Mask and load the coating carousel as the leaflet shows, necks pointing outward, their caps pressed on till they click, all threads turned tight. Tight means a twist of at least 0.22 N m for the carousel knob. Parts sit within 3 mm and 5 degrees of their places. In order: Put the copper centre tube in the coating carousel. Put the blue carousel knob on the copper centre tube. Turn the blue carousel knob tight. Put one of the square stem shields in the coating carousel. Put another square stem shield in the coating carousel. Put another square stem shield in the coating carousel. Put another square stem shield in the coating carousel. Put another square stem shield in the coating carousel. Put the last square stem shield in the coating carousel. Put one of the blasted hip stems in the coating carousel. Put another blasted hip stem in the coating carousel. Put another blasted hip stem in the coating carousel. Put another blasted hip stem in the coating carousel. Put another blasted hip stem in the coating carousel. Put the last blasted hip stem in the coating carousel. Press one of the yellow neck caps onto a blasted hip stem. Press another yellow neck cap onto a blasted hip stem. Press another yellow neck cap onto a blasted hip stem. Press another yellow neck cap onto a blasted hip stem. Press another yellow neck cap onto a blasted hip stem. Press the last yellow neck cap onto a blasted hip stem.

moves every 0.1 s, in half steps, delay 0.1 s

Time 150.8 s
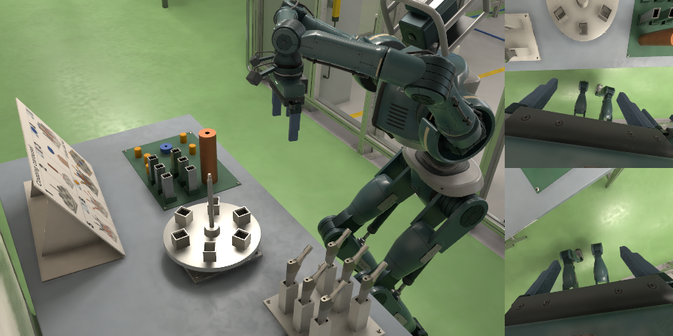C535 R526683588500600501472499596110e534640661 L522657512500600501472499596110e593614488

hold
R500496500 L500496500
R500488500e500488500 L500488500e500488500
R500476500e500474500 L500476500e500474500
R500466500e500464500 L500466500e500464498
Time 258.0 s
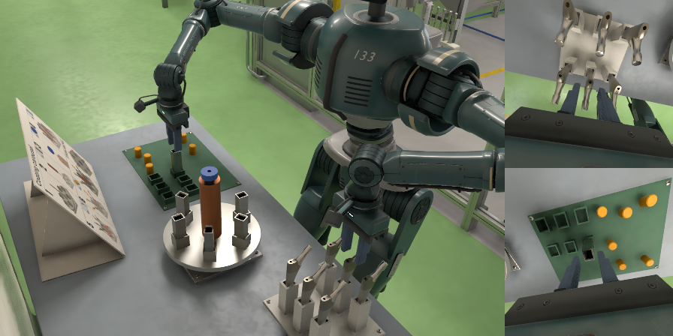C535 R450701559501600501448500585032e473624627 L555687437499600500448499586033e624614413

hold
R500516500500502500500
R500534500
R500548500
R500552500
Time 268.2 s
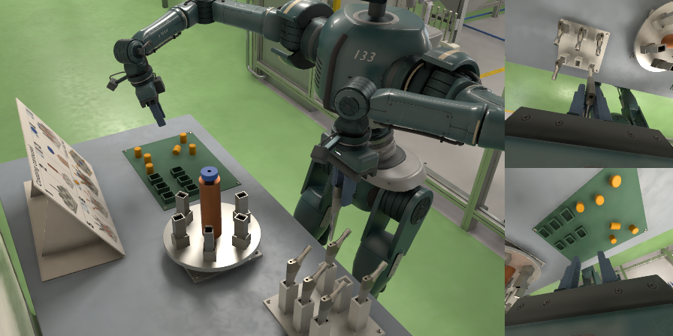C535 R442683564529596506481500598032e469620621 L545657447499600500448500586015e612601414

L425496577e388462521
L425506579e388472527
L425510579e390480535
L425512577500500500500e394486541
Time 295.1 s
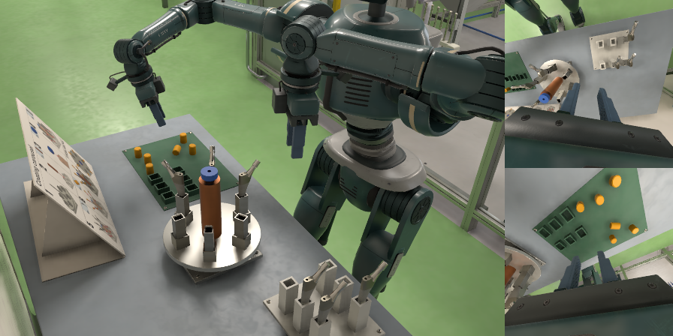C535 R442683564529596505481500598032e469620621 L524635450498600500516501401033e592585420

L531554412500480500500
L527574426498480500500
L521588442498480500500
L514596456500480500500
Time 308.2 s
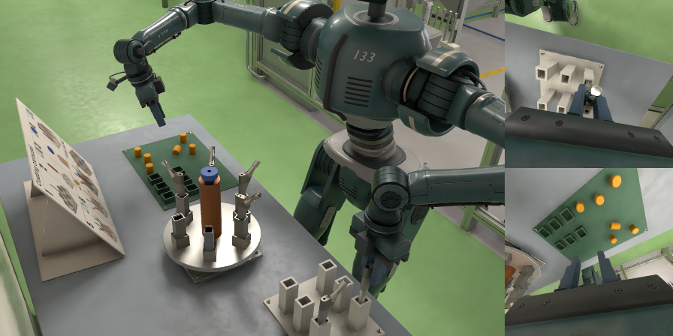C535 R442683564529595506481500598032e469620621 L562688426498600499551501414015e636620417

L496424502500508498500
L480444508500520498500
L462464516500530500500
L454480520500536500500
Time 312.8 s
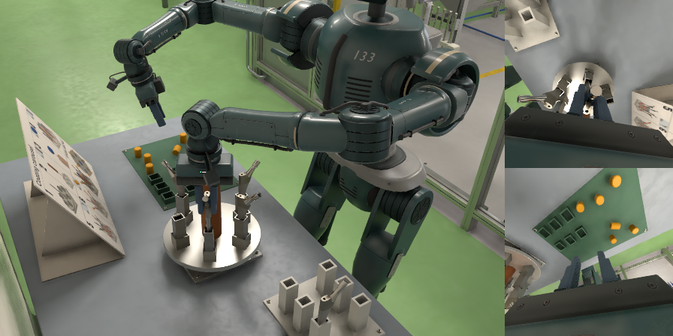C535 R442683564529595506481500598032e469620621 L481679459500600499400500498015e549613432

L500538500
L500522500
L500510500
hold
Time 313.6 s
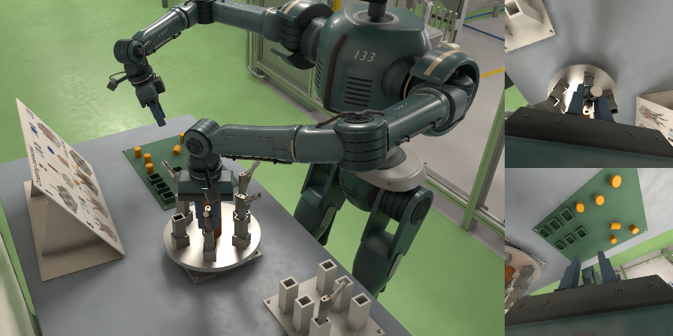C535 R442683564529596506481500598032e469620621 L481688459500600499400500498023e549617432

hold
L500494500
L500478500
L500458500500502500500
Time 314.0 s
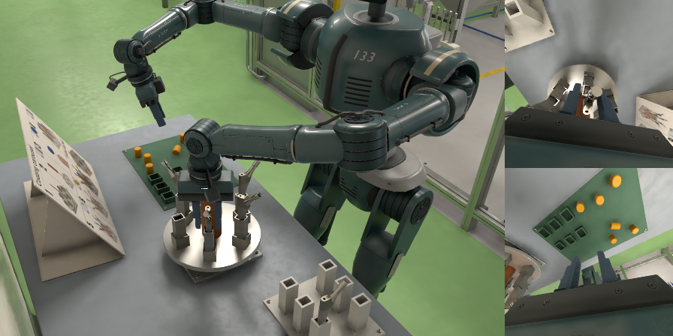C535 R442683564529595506481500598032e469620621 L481687459500600499400500498030e549617432

L502432498500506500500
L506414496500512500503
L518406486500522500500
L534412474500528498500
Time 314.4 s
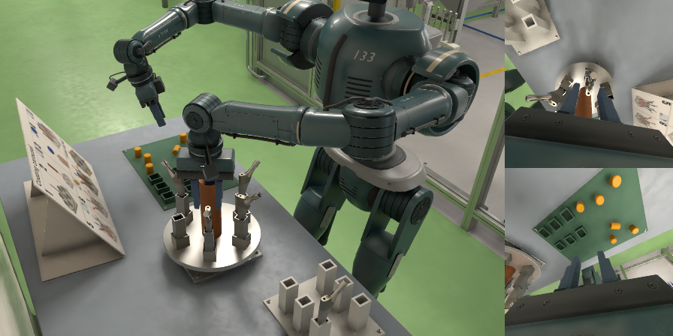C535 R442683564529595506481500598032e469620621 L482671458499600499400499505033e551610432

L554430459500530498500
L568452449500530500500
L577474441500530500500
L581488437500530498500e582496457
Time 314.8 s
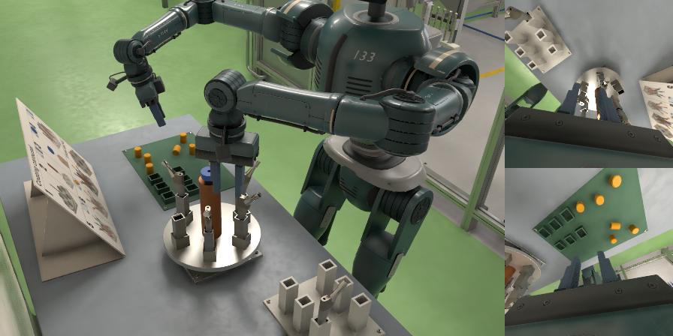C535 R442683564529595505481500598032e469620621 L494657449499600499404499528033e562603424

L581502437500530498500e586504461
L581510437500532498500e588512465
L581514437500530500500e592518469
L579518437500530500500e588518477
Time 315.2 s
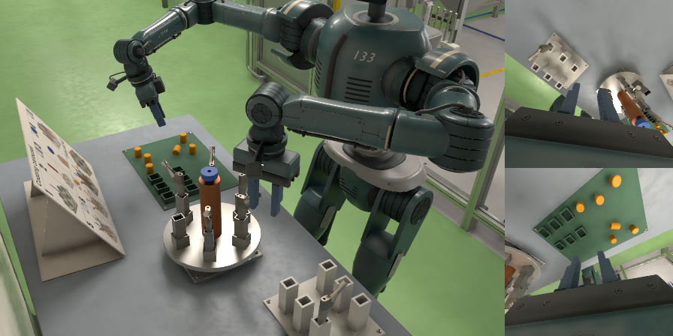C535 R442683564529595505482500598032e469620621 L512658435499600499413499550033e582604415

L579524439500530498500
L577530441500530498500
L573544443500530498500
L564556449500530500500
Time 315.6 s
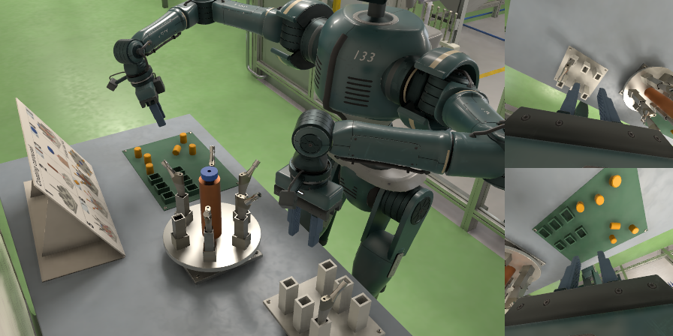C535 R442683564529595505481500598032e469620621 L529664421498600499427499568033e602609411

L552572456500530500500
L540580468500528500500
L524574482500522500500
L510558492500516500500
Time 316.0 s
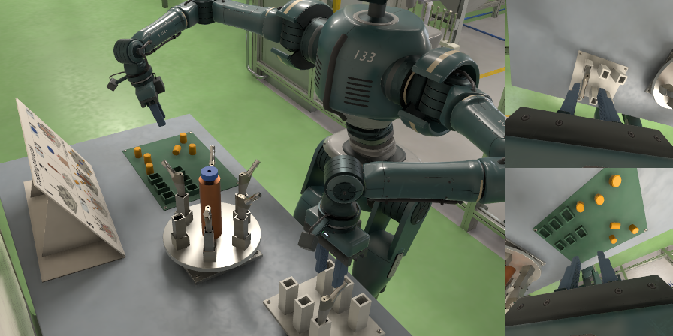C535 R442683564529595505481500598032e469620621 L540680413498600500443499582033e615617411

L502534498
L500514500500502500500
L500504500
hold
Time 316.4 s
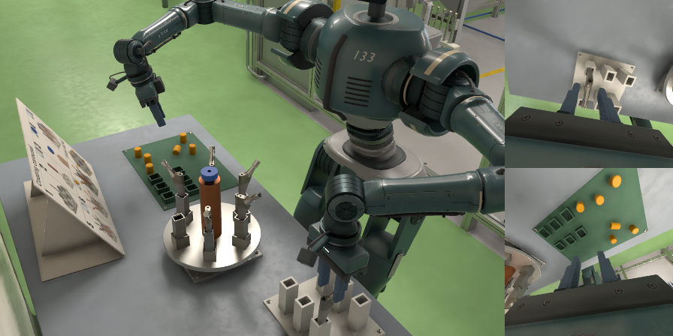C535 R442683564529596506481500598032e469620621 L541686413498600500448499585033e616620411

hold
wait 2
L500514500
L498530498e492498500
Re500498500 L498542498500502498500e490502498
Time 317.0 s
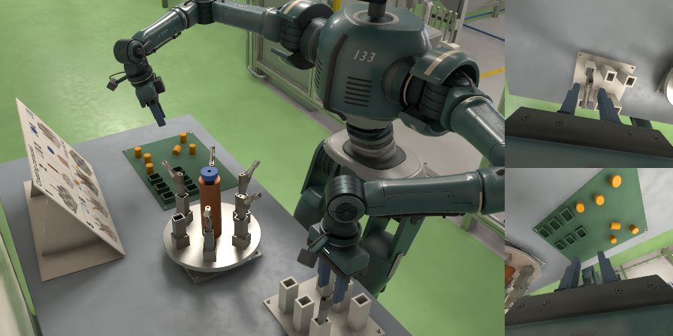C535 R442683564529596506481500598032e469620621 L541687413498600500448499585033e616620411

L500544500
L502540500
L500532500
L500516500
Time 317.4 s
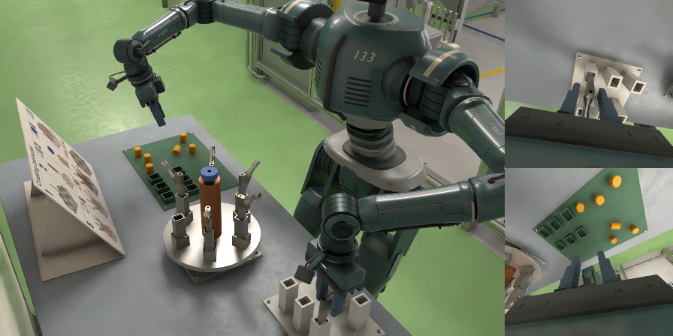C535 R442683564529596505481500598032e469620621 L541697412499600500449499586033e613622411

hold
L500500500
L500500500500500500466
hold
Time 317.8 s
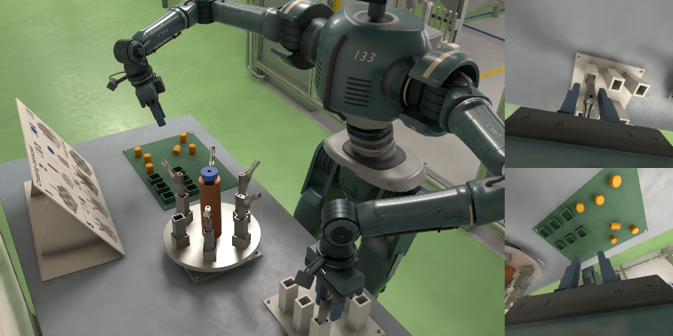C535 R442683564529596506481500598032e469620621 L541699412499600500449500586033e613623411

hold
hold
hold
hold
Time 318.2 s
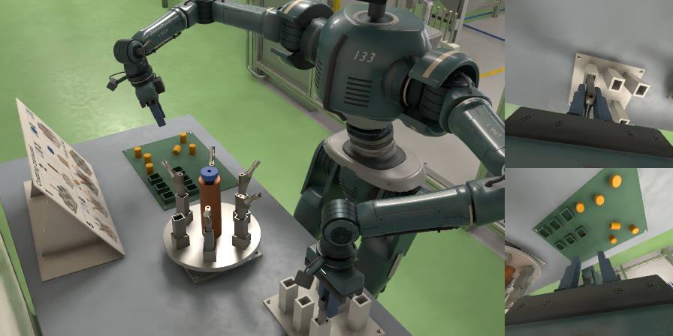C535 R442683564529595506481500598032e469620621 L541699412499600500449500586015e613623411

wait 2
L500480500
L500458500
L500432500
L500418502
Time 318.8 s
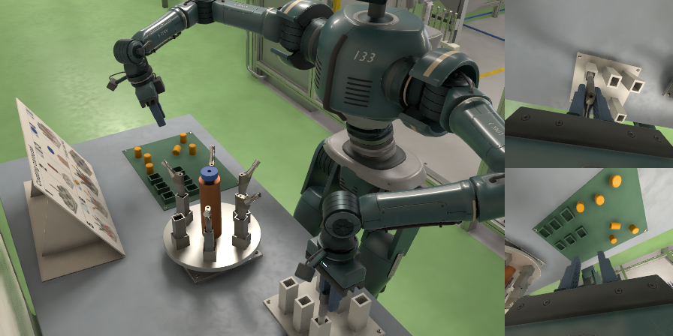C535 R442683564529595506481500598032e469620621 L541693412499600500449500586015e614621411

L498418502500496500500
L496428502500492500500
L484446504500480500500
L472466510500468500500
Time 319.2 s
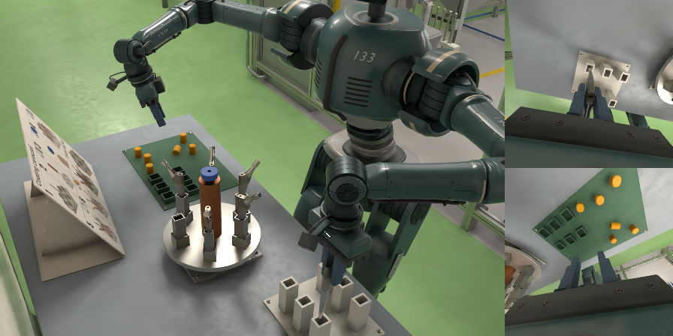C535 R442683564529595506481500598032e469620621 L540676413498600500444499583015e616617411

L462480512500464500500e460480498
L460488512498464500500e460484498
L458490514498462500500e458492498
L458494516500462500500e456492500
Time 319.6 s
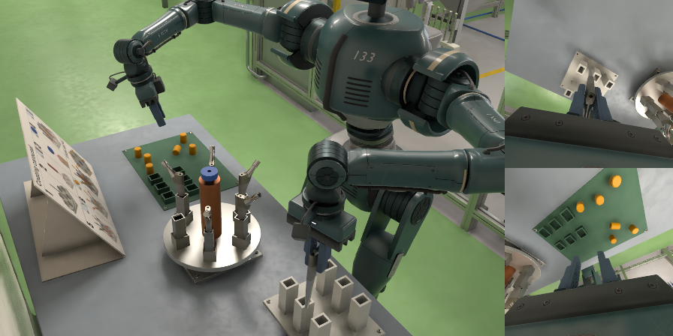C535 R442683564529596506481500598032e469620621 L532672415499600499424500565015e608614411

L458494514500462500500
L458494514500464500500
L458494514500464502500
L458494514500462502500
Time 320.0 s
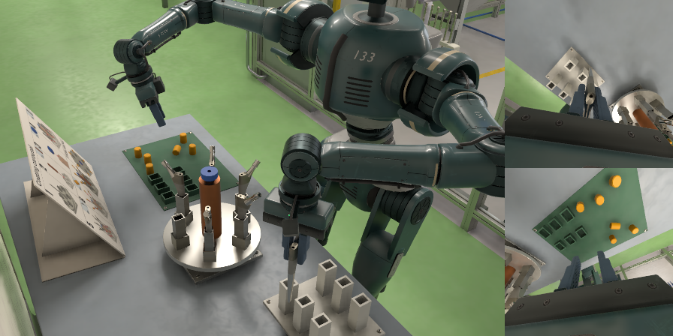C535 R442683564529595506481500598032e469620621 L522671418500600499409500541015e598612411

L458494514500462500500
L458494514500464500500
L460494516500464500500
L460494516500464500500
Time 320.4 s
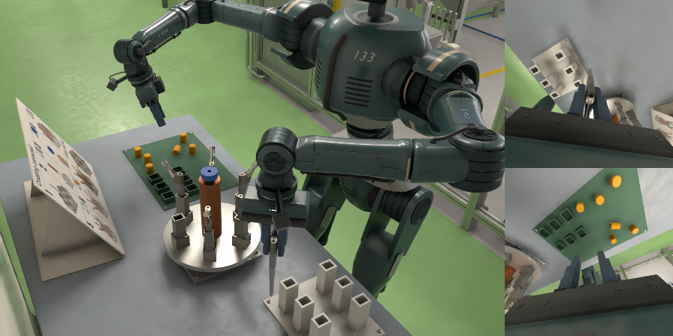C535 R442683564529596506481500598032e469620621 L513669421500600499401500513015e588611412

L460492516498462500500
L460492516498462502500
L460494518500464502500e458488516
L460494518500464500500
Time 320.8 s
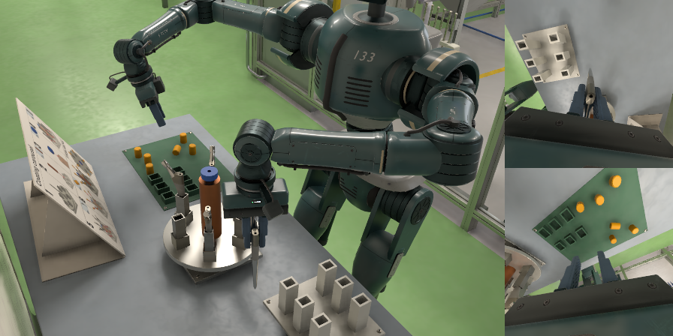C535 R442683564529596506481500598032e469620621 L504668425500600499401500484015e579610415

L460492520500464500500
L460494520500462502500
L462494520500462502500
L462494522500464500500
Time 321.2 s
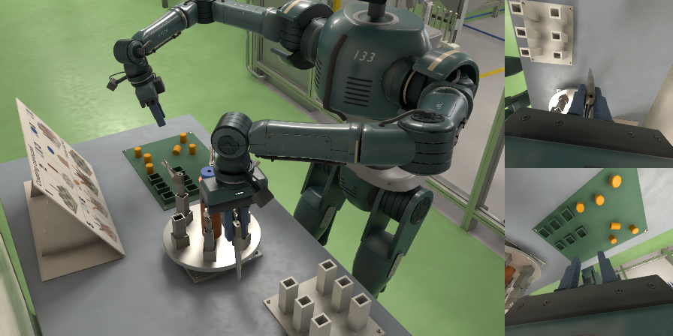C535 R442683564529596506481500598032e469620621 L495667429500600499410500457015e570608419

L460494524500464500500
L462494524500464500500
L464494524500464502500
L464494526500462502500
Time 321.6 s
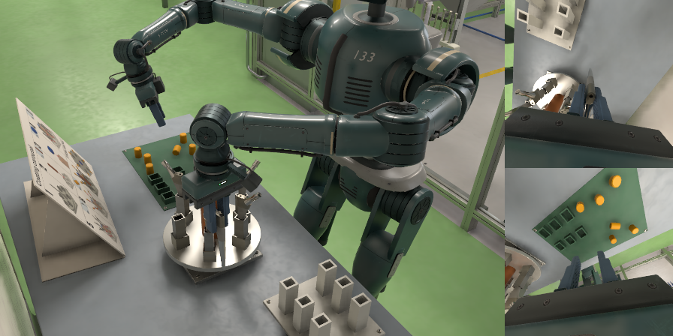C535 R442683564529595506481500598032e469620621 L487666434501600500425501434015e561608424

L464492526500462500500
L466492528500464500500
L466494528498464500500
L468494530498462502500
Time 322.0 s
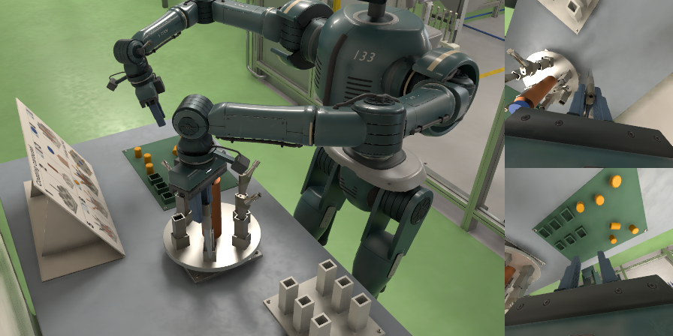C535 R442683564529595506481500598032e469620621 L479664440501600500447501415015e554607430

L468494532500462502500
L470492532500464500500
L472494532500464500500
L472494534500464502500
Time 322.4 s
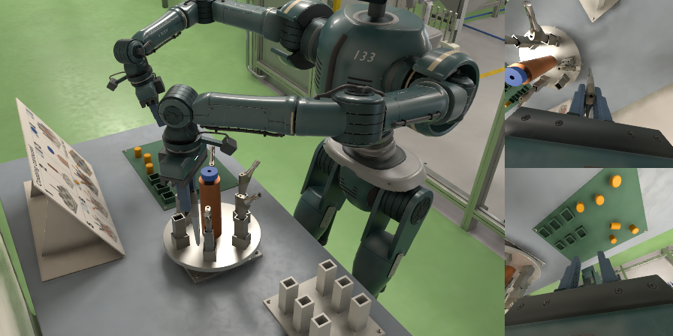C535 R442683564529596506481500598032e469620621 L472663446501600500473500404015e547607436

L474494536500464502500
L476494538500462500500
L478494538500462500500
L480494538500464500500
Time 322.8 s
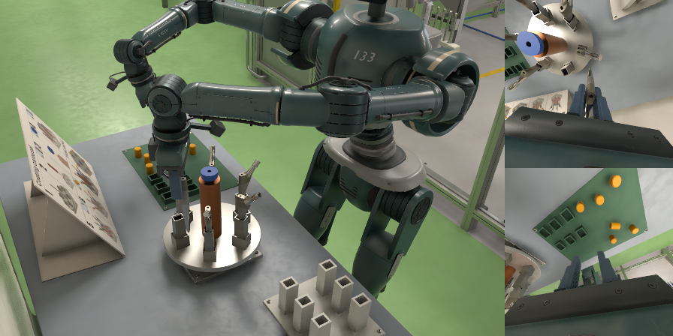C535 R442683564529595506481500598032e469620621 L466662454500600501502501400015e541607444

L482494540500464502500
L482496542500462502500
L484496542500464500500
L488500542500464500500
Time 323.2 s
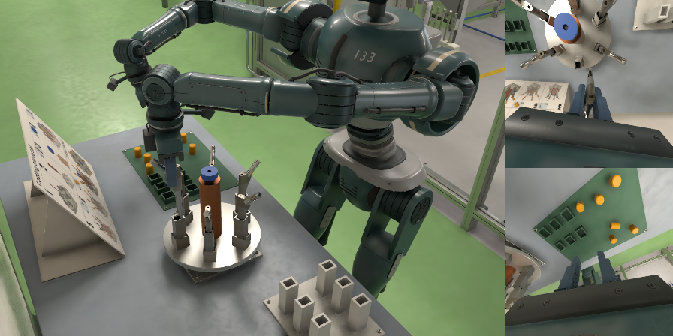C535 R442683564529596506481500598032e469620621 L462661463499600501530501405015e537606450

L490510536500466500500
L492520526500472500500
L496518514500484500500
L498510504
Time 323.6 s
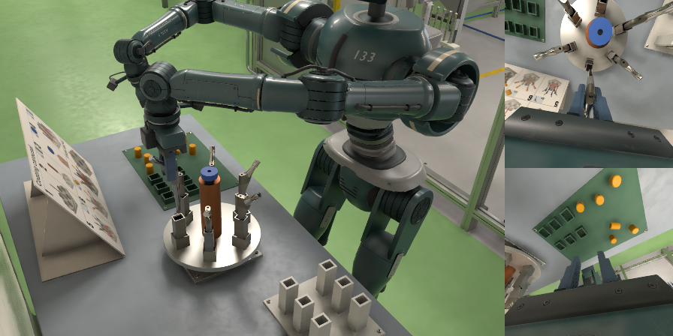C535 R442683564529595506481500598032e469620621 L460664470500600501551501414015e534608456

hold
hold
L500500500
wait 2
L502512500500500502500
L502526500498500504500
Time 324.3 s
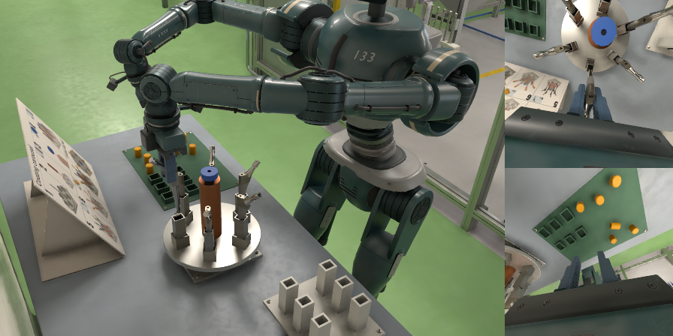C535 R442683564529595506481500598032e469620621 L460665470500600501551501414015e534608456

L502538500
L500546500
L498552500
L500554500
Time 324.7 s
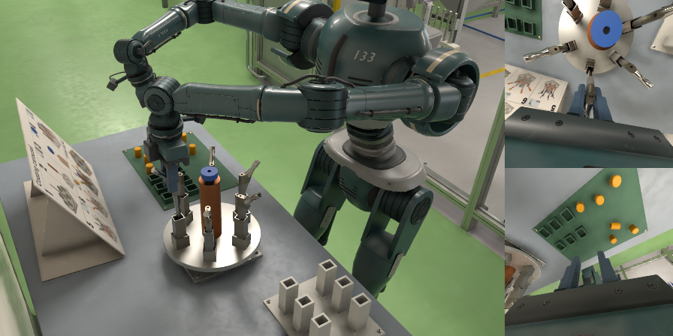C535 R442683564529595506481500598032e469620621 L460673470498600500551501414015e534611454

L500554498
L500552500
L500538500
L498524500
